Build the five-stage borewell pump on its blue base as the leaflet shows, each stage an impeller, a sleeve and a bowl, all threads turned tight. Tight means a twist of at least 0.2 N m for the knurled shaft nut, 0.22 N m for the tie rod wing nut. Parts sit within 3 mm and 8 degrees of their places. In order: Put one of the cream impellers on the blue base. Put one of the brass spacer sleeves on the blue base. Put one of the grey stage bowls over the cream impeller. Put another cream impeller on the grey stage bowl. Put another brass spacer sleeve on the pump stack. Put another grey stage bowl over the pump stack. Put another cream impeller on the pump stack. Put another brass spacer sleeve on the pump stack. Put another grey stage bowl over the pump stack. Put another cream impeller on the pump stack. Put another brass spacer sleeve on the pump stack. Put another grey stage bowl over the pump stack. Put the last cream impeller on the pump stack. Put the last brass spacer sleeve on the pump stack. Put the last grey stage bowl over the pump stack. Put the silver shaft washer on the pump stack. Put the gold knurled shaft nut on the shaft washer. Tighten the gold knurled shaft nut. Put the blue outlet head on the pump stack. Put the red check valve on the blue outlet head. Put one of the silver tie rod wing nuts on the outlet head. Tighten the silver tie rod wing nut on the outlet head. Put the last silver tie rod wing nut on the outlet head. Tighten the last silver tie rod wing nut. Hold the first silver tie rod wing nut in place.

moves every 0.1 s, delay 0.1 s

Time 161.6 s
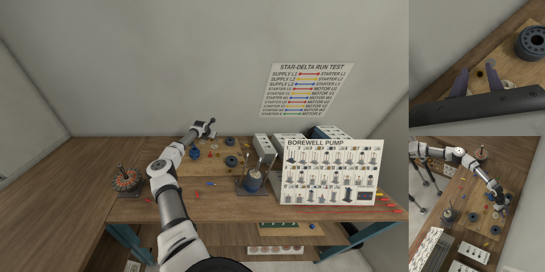C536 R511644445534574559587500450035e459594325

hold
hold
hold
R501507500
R501513499
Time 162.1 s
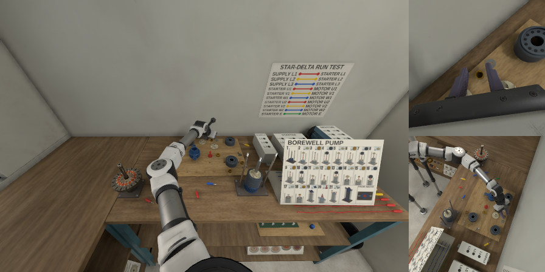C536 R511645445534573559587500450035e459594326

R501516499
R500512499
R500508499
hold
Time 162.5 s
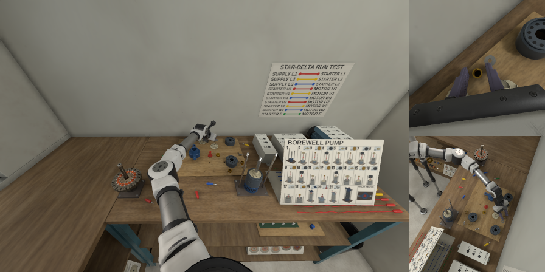C536 R511650444534573559587500450035e460597325

hold
R500499500500500500473
hold
hold
hold
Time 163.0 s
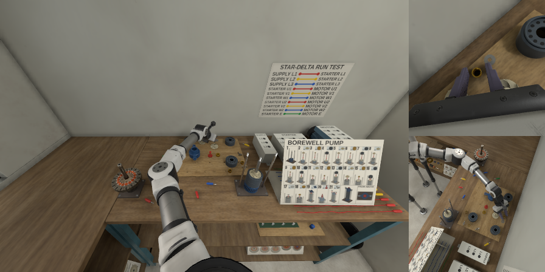C536 R511650444534573559587500450020e460597325

hold
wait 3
R501489498
R504478494
R509467482
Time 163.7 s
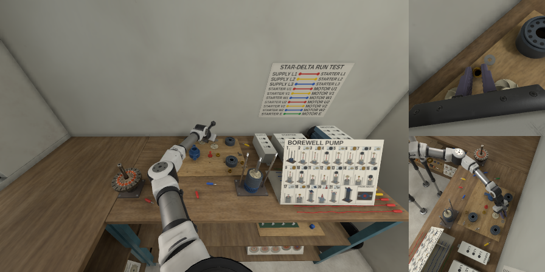C536 R512647444534573559587500450018e458595325

R515464470500499499500
R519464462500497500500
R521466460500495500500
R522468459500493500500
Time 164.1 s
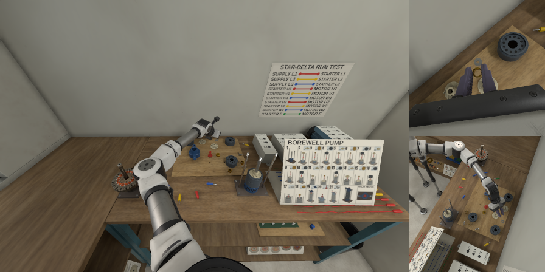C536 R516635434533573560588500452018e450588321

R521469458499491500500
R521470457499490500500
R522471457500490499500
R522472456500490499500
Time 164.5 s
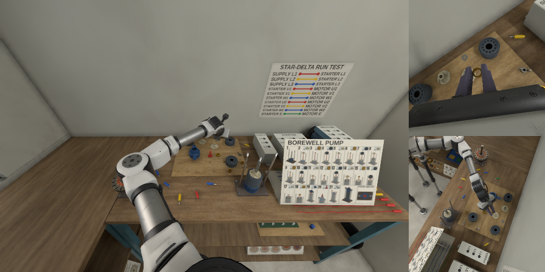C536 R525622417525573563593500462018e444579317

R522472456500490500500
R522472456499490500500
R522472455499490500500
R522473455500490500500
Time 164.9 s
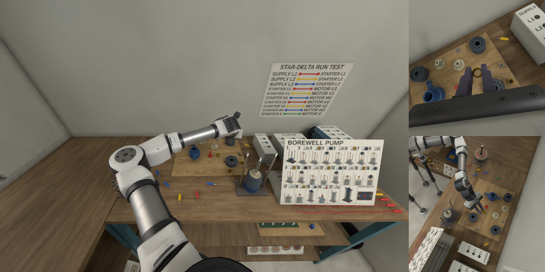C536 R533611400517573566597500475018e443571316

R522474454500491500500
R522475454500491500500
R522476453499490500500
R523477452499491500500
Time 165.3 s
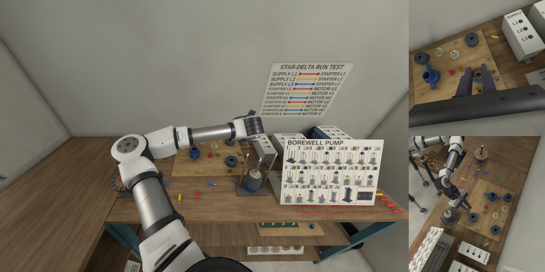C536 R541600381508573568599500488018e448562318

R523479451500492500500
R522484451500495500500
R522490453500497500500
R517501464499498500500
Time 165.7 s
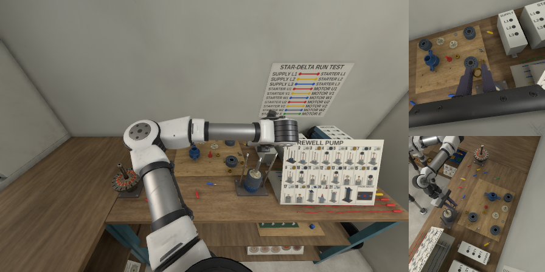C536 R550591359501573569600500499018e460552323

R511510477
R505510490
hold
hold
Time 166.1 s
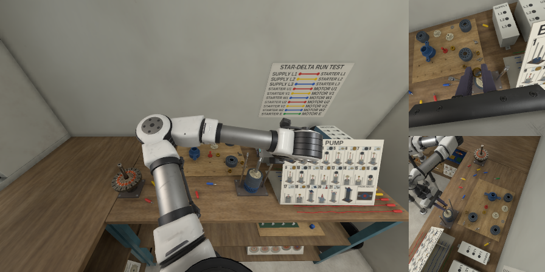C536 R554594351500573568600500500018e465552324

hold
R500506501
R499513501
R499520500
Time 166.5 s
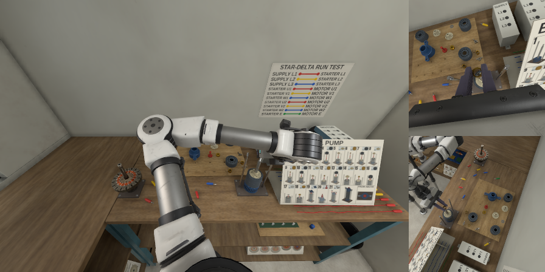C536 R554595351500573568600500500018e465552325

R500524500
R501529500
R500534500
R500538499
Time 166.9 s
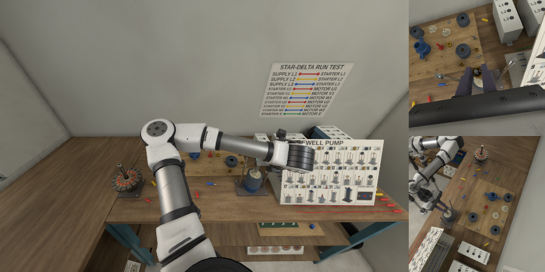C536 R554605351500573568600500500019e465556326

R500539500
R500529500
R500518500500500500513
R500508500
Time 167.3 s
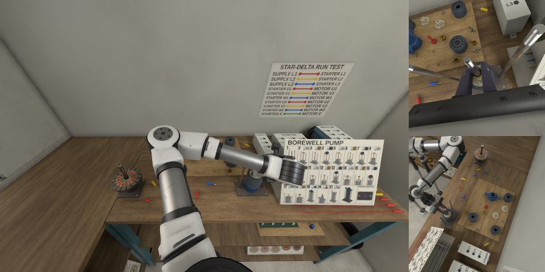C536 R554619351500573568600500500018e466563328

hold
hold
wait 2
R500493491
R501484480
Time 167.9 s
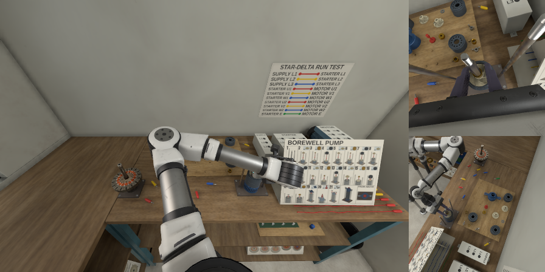C536 R554620351500573568600500500031e466564328

R502470471
R502460472e508469495
R503452486
R504452505
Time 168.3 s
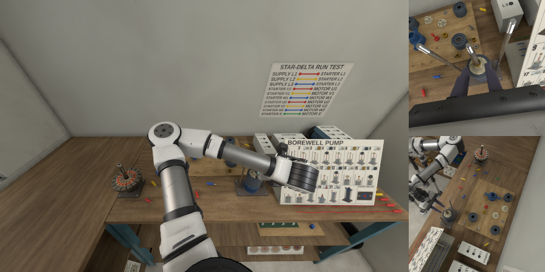C536 R555607341500573568600500500031e468553327

R502461528
R500474545499500500506
R497487554
R496498556499500500529
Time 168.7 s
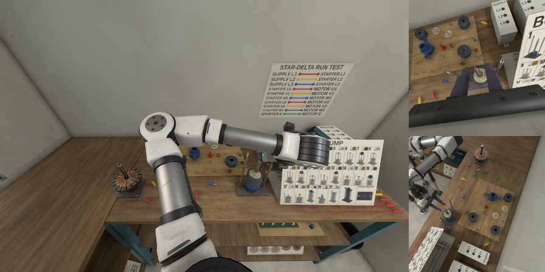C536 R556594350500574568600500501031e466550325

R494508556498500500500
R492515556498500500532
R491520554498501500500
R491524553498501500512
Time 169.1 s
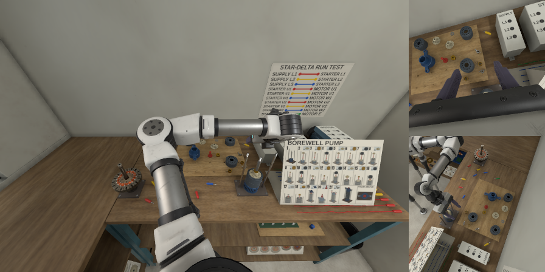C536 R554596372499576565600500501074e464555325

R491528550498500500500
R490531549498500500500
R490533547498500500500
R489535546498500500500
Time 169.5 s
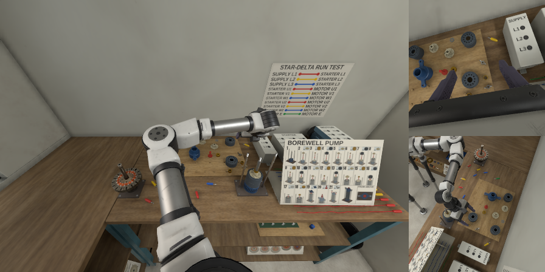C536 R550606393499578562600500501086e464562327

R490537544498500499500
R490538544498501499500
R490538544498501500500
R491538544
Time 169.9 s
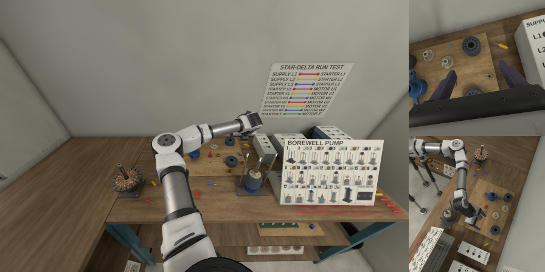C536 R546620411500580560600500500086e467571330

R493537544499500500500
R495535544499500500500
R497527538
R498519529
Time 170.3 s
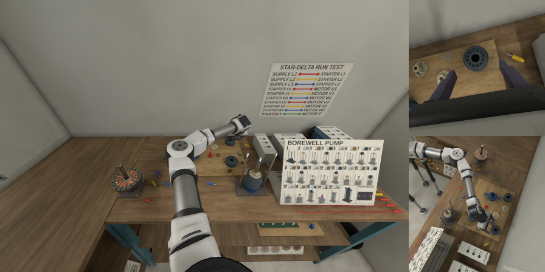C536 R543635429500582557600500500086e477580333

R500510517
hold
R501501500500500500500
hold
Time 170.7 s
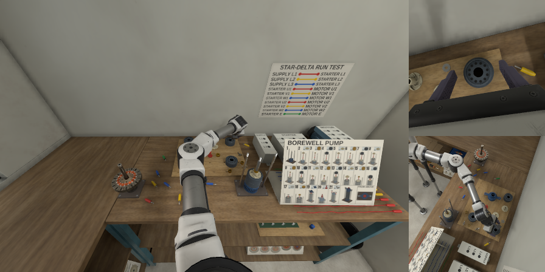C536 R542640437500582557600500500086e483583335

R500500500
hold
R500507500
R500518499
R500525499
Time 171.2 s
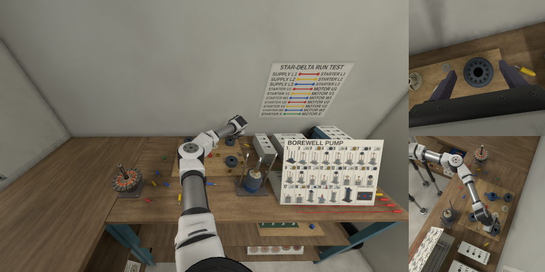C536 R542641437500582557600500500086e483584335

R500524500
R500518499
hold
R500502500
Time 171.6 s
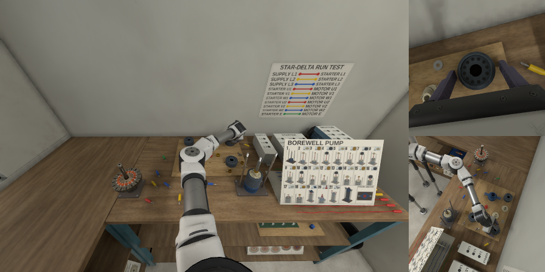C536 R542650436500582557600500500086e484589334

hold
R500500500500500500470
hold
hold
hold
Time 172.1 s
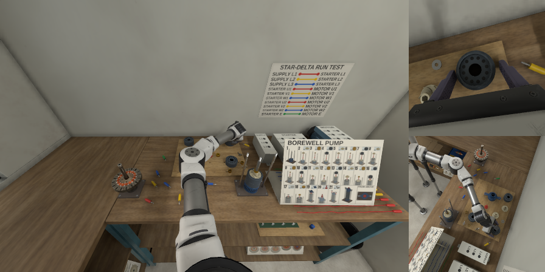C536 R542650436500582557600500500086e484589334

hold
hold
hold
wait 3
R501489498
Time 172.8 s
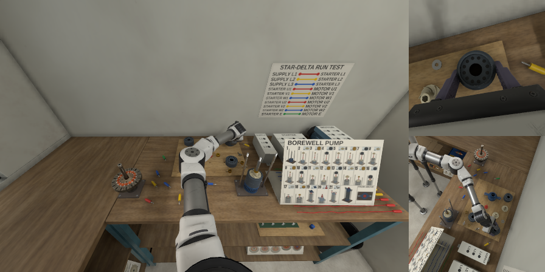C536 R542650436500582557600500500069e484589334

R501477495
R503464485
R506459474
R508458466
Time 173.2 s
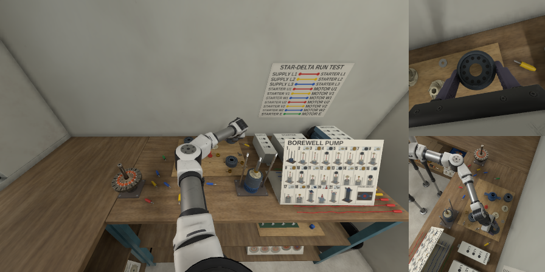C536 R544638431500582558600500500069e479582334

R508460462
R508463459
R509464457
R509466456
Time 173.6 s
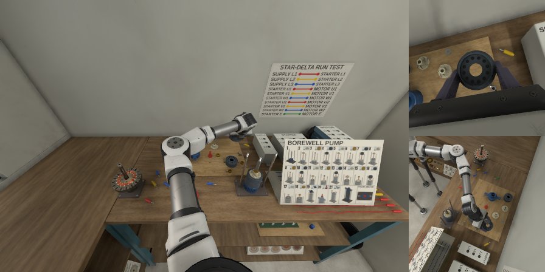C536 R546624417500582558600500500069e472575332

R508467455
R508468454
R507469454
R508471453
